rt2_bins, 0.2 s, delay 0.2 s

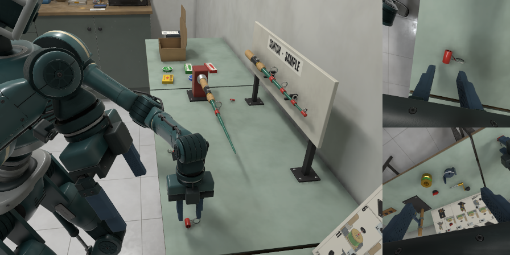R 416 -332 1158, 39 0 -92, 0 100 0, 110. L 488 -95 877, 0 0 -100, 96 28 0, 37. Base. Camera 549 -693 1505, -9 85 -52, 99 11 2

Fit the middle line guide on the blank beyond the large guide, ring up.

0 128 128 128 128 128 128 0 128 128 113 128 128 126 198 128 128 128
